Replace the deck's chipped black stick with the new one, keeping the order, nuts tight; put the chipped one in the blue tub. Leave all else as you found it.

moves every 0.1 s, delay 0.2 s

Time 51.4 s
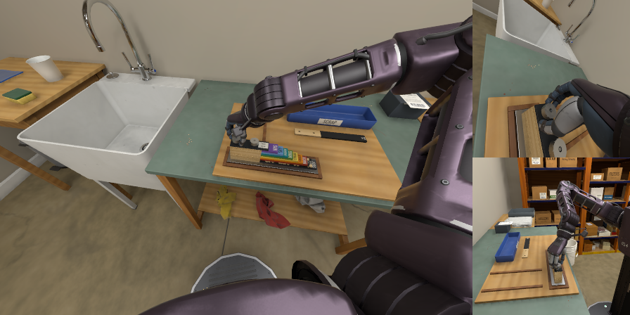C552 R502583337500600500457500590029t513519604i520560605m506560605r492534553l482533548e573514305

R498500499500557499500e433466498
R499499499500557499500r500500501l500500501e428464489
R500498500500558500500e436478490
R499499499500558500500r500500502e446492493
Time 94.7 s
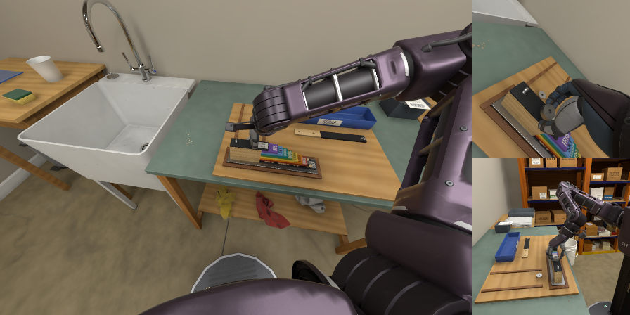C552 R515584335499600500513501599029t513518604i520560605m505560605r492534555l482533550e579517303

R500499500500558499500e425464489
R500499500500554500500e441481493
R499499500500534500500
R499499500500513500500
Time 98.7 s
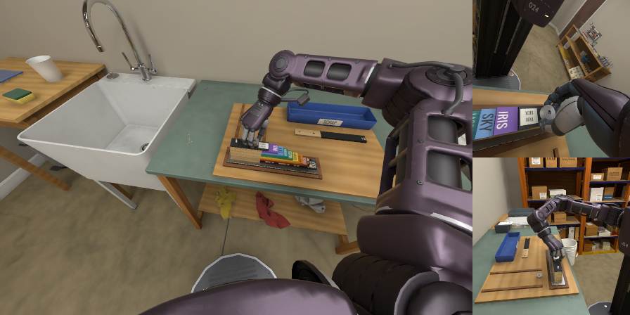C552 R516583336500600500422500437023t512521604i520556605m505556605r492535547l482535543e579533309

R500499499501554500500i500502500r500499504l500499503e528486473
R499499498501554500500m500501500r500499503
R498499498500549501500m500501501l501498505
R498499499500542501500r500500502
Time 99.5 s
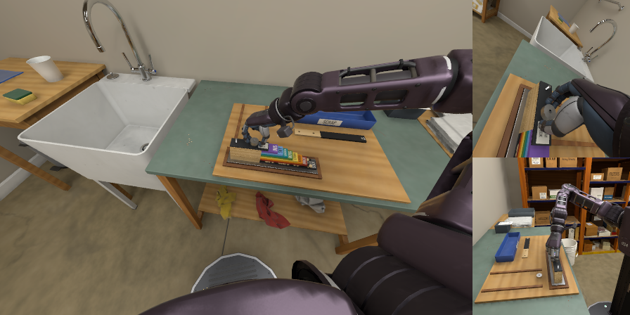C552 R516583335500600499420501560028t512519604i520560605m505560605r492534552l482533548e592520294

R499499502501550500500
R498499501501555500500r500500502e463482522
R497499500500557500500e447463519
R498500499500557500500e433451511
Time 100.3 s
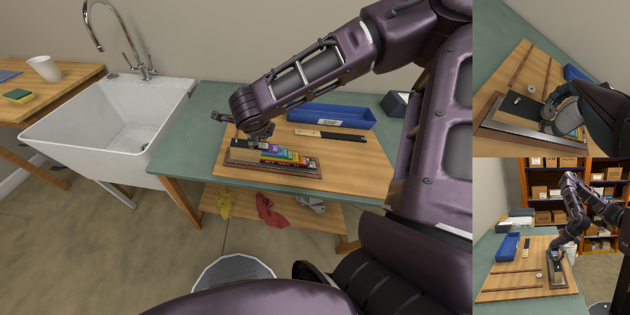C552 R516584335500600499555501583029t512519604i520560605m505560606r492534555l482533550e562505304

R499499500500530500500
hold
R500500499500501500500
hold
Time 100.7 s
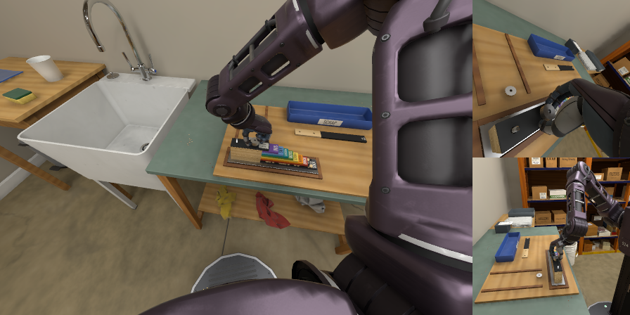C552 R516584335500600500592500539029t512519604i520560605m505560606r492534555l482533550e540497302

R499499499
hold
hold
R500499500
hold
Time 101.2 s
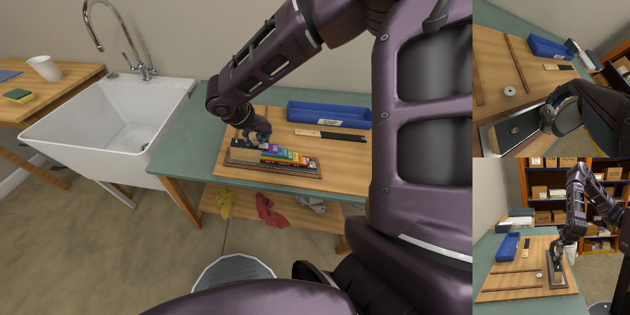C552 R516584336500600500592500539029t512519604i520560605m505560606r492534555l482533550e540497302

hold
Rt500502500i500498500m500497500
Rt500504500i500495500m500494500
R500500499500498500500
R500500499500495500500t500499500m500499500
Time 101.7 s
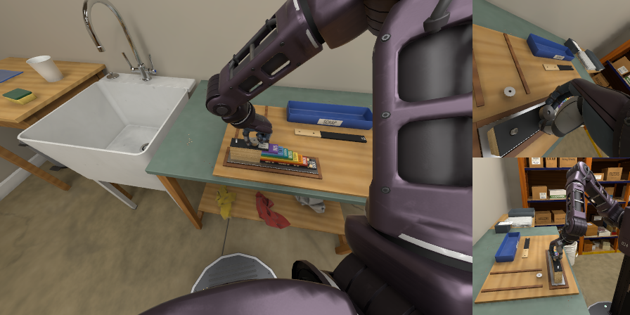C552 R516583336500600500592500539027t512520604i520559605m505558606r492534555l482533550e540497302

R500499499500489500500t501504499m500499499
R500499499500479500500t501510498i499498499m500497498r500500498l500500498
R500500500500464500500t501508498l501500498e520493492
R500500499500451500500t500506499i500499499m500499499r500500498e539501495
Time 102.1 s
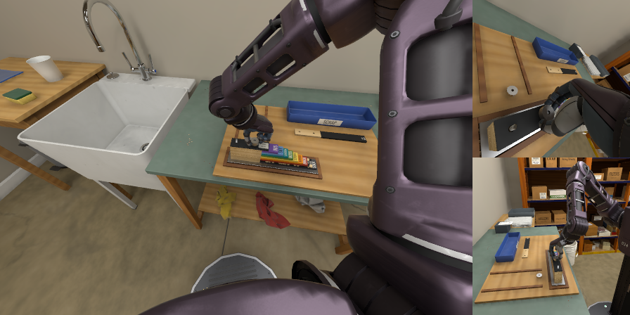C552 R516583336500600500586500550022t513520604i520556605m505555605r492534555l482533550e542496301

R499500499500444500500t499507498i500498499m500499499r500500498l501500498e563518502
R499500499500443500500t498508498i500496499m500497499r500500498e579538504
R499500499500443501500t499508498i499495499m500496499r500500498l500500498e582552500
R499499499501444501500t499509498i499494499m500495499r500500498l500500498e575559493
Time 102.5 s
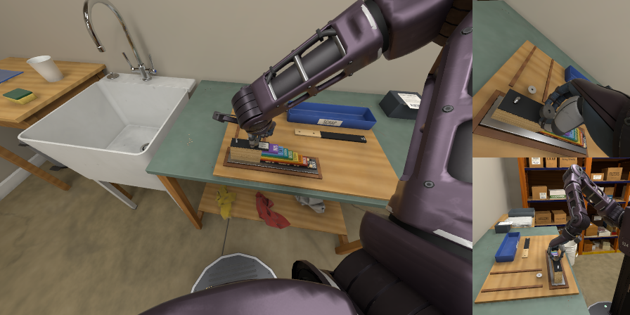C552 R516584336500600499532501595020t514523604i520556605m505555604r492534552l483533547e558498300

R499499499501445501500t499511497m500494498r500500498e560556487
R499500499500448500500r500500498l500500498
R499500499500451500500i499493498r500500498l500501498
R499500499500454500500e513516494
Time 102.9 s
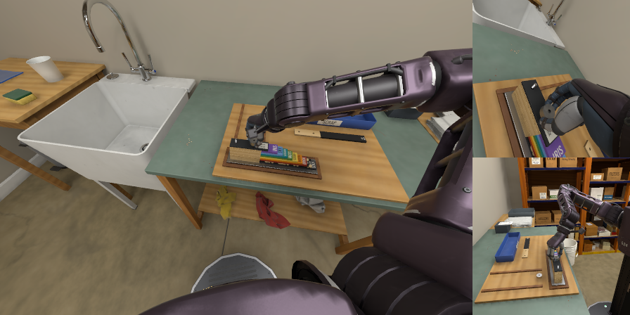C552 R515583336501600500445501583019t514524604i520556605m505555605r492534550l482533545e591523296

R499499499500456501500r499501499e510524500
R499500499500455501500
R499500499500453500500
R499499499501448500500
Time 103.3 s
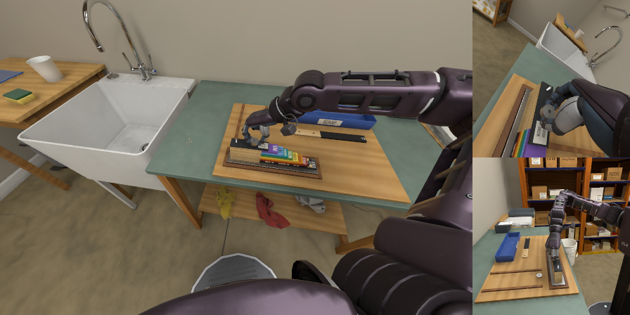C552 R516583336500600500408500540019t513524604i520556605m505555605r492534548l482534543e594529295

R499500499500445500500r500501499l500501499
R499500498500443500500e469507526
R499500498500444500500e463495525
R500499498501462500500e472488516
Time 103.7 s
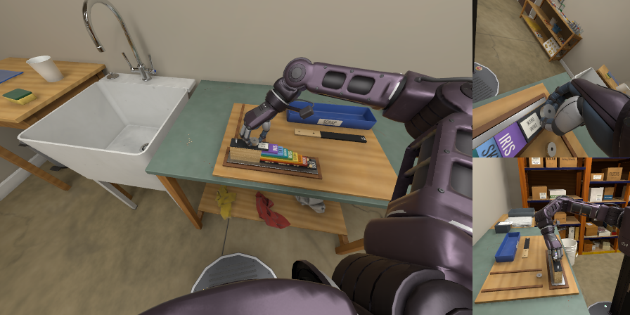C552 R516584336500600500406500465019t513524604i520556605m505555605r491535548l482534543e589536303

R500499498501484500500
hold
Ri500495499r500501500
Rt501509498i500496499m500495498
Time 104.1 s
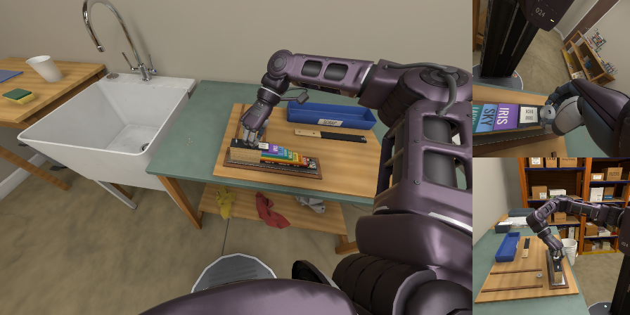C552 R516584336499600500431500428019t512523604i519555605m505554604r491535547l482535543e578534310

R500499499500501499500t500504499i500498499m500498499
R500499499500503499500t500499500i499501500m500501500r500499500e501495498
R500499499500510500500t500497500i499503500m500503500e506494495
R500499499500519500500
R500499499500534500500
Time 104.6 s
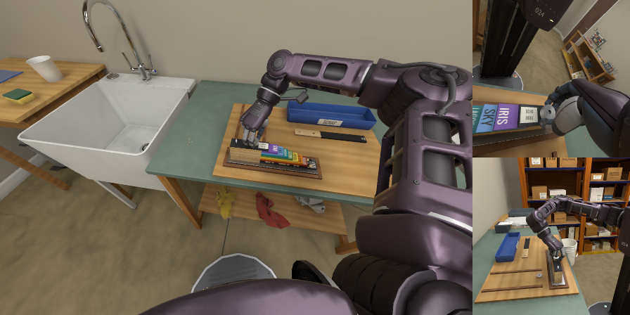C552 R516583336500600500430500429021t512522604i520556605m505555605r492536547l482535543e578533310

R500499499501548500500e530491476
R500499498501554500500
R499499498500554500500i500499500
R499499499500549500500e511475479
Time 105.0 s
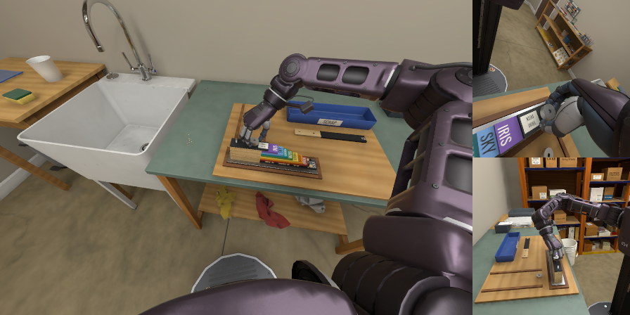C552 R516583336501600500402501479026t512520604i519559605m505558605r492535547l482535542e589529300

R499499500500542501500
R499499499500538501500i500499500m500499500e497475489
R499500498500538500500e498487495
R499500499500538500500e499504503
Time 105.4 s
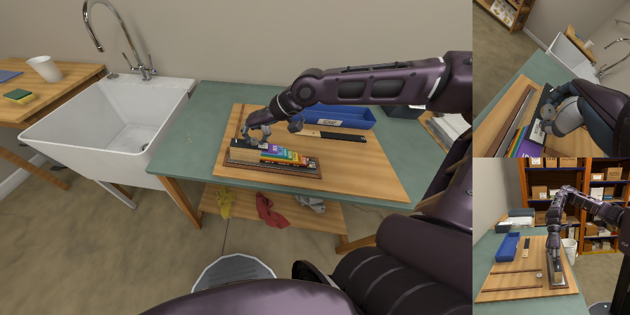C552 R516583336501600500408501538026t512520604i519559605m505558605r492535547l482535542e592521295

R499500500500540500500e499514510
R500499501500546500500m500498499e490512516
R499499501500552500500i500498499e473495521
R498499500501556500500e457478522
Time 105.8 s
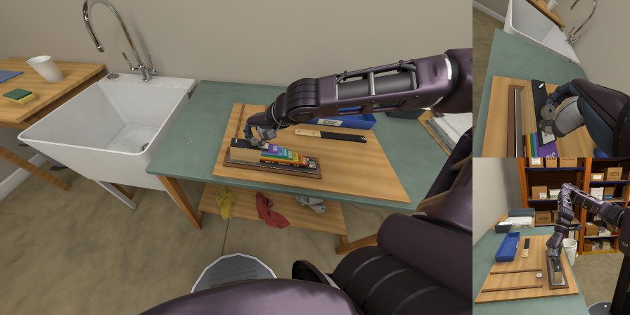C552 R516583335501600499449501586026t512520604i520559605m505559605r492535547l482535542e589521297

R497499499501557500500e442461517
R498500499500556500500e431452507
R500499499500557499500i500499500e424452497
R501499499500558499500e425462491
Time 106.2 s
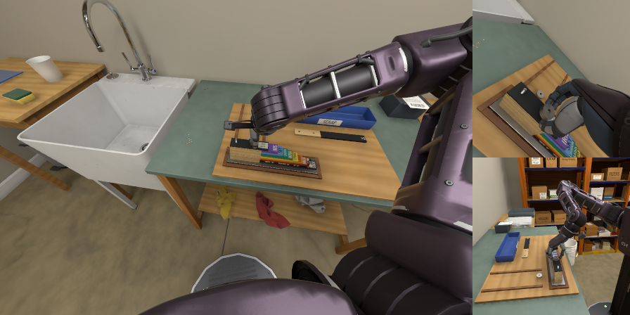C552 R515583335500600500517501599025t512520604i520558604m505557604r492535547l482535542e574512304

R500499500501557500500e438480494
R499499500501540500500i500500501m500501500
R499500500500517500500i500501500m500502500r500500501l500500501
Ri500502500r500499502l500500502
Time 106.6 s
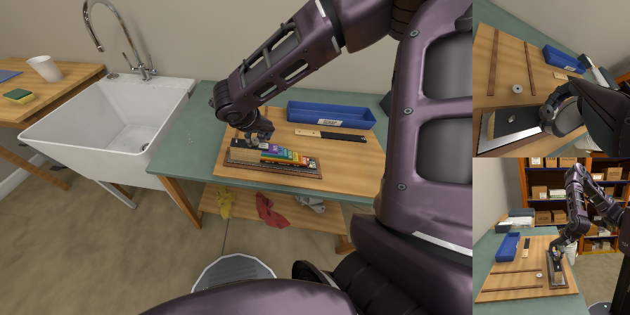C552 R516583336500600500585500553025t512520604i520557604m505557604r492535547l482535542e544497302

Rt501499500i500502500m500502501r500498503l500499502
Rm500501501
Rr500500502l500500501
R499500499r500501503l500500501
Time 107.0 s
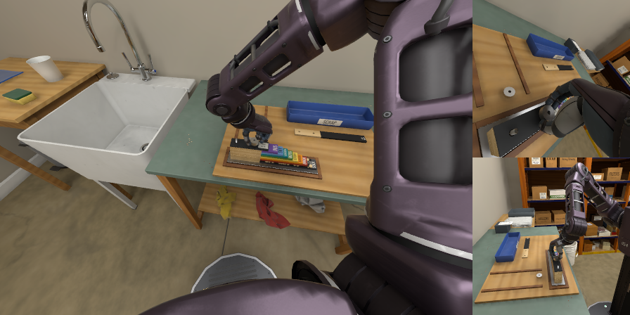C552 R516583336500600500592500539027t512519604i520559605m505559604r492534549l482535544e541498303

Rl500500501
R499500499i500501500r500500503l501498503
hold
Rr500500502l501499503
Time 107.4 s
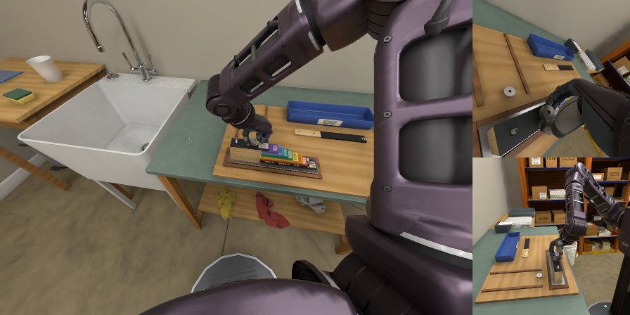C552 R516584336500600500592500539028t513519604i520559605m505560605r492534553l482534546e541498303

hold
Rt500503500i500496500m500495500r500500501l500500502
hold
Rt500503501m500495500
R499500499500498500500t500498500i500496500
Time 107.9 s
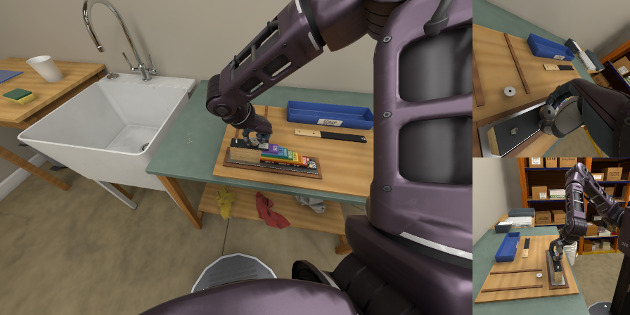C552 R516584336500600500592500540027t513519604i520559605m505559605r492534555l482532549e541498303

R500500499500494500500t500503499i500499500m500499499
R500500499500487500500t501509498i500498499m500497498r500500498l500501498
R499499499500476500500t501514497i499495499m500495498l501500498
R499499500501461500500i499495499r500500497l501500498e522493492
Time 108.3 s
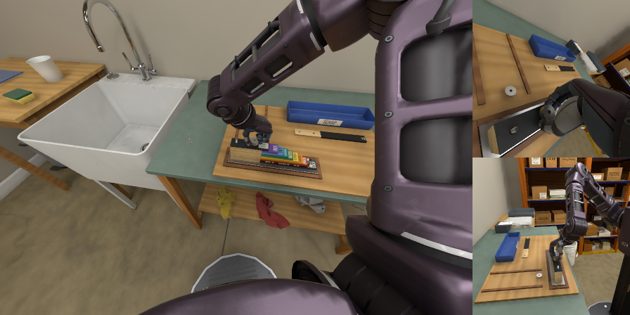C552 R516584336500600500590500543022t513520604i520555605m505554605r492534555l482532550e542498303

R500499500500449500500t500513497i499493498m500493498l501500498e539499492
R499499499500444500500r500500498e563518499
R499500499500443500500t500513496r500500498l500500498e579540503
R499500499500443501500i499492498m500492497r500500498l500500498e581554498
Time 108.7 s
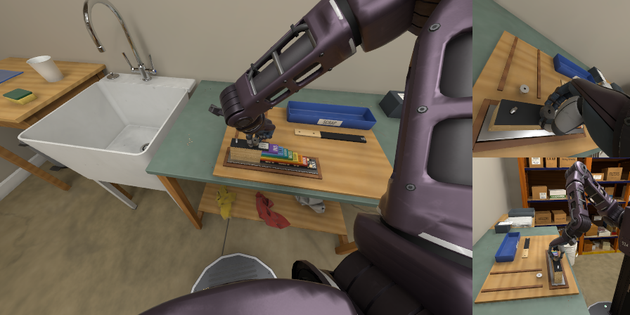C552 R516584336500600499547500588019t514523604i520555605m505554605r492534552l483533547e560499301

R498499499500444500500e570559492
R499499499501447500500i499493498r500500498l500501498e553548486
R499500498500449500500
R499500498500452500500
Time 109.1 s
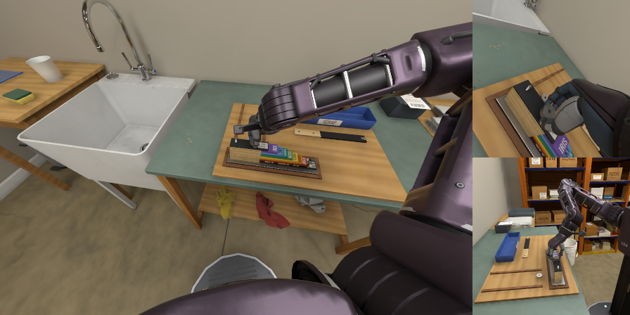C552 R515583336500600499476501597019t513523604i520555605m505554605r492534550l482533545e583516299

R499500499500455501500t499512497i499492498r500501499l500501499e512519496
R499499499500456501500e508528503
R499499499500454500500e501532510
R499500498500451500500t500513497i499493498r499501499l500501499
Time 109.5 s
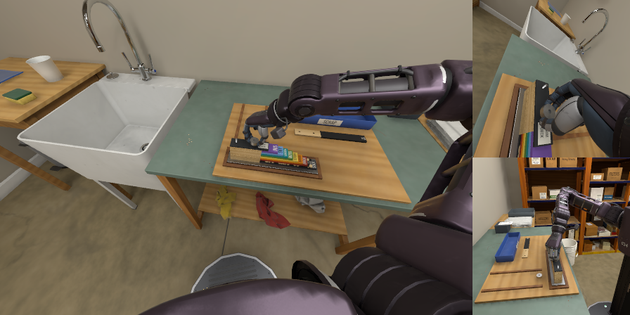C552 R516584336500600500414500552019t513523604i520555605m505554605r492534549l482534543e595529296

R499500498500448500500
R499499498500444500500e475510524
R499500498500443500500e467502526
R499500498500447500500e463488523
